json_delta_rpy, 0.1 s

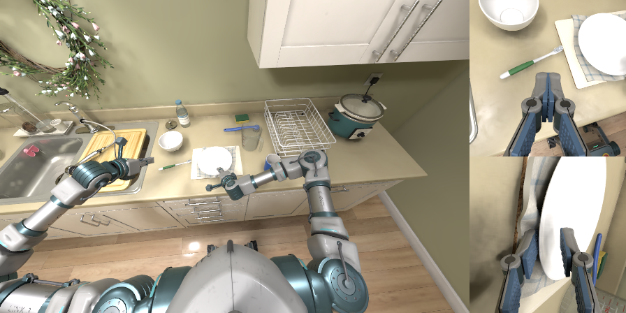R 508 35 942, 76 29 -59, 54 21 81, 26. L 481 322 1133, 68 -30 -67, -30 -95 12, 0. Base. Head -5 54. Camera 74 -3 1682, 58 -5 -81, -9 -100 0

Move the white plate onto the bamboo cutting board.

{"right": {"position": {"x": -0.6, "y": -0.4, "z": -1.5}, "grip": 0.00}}
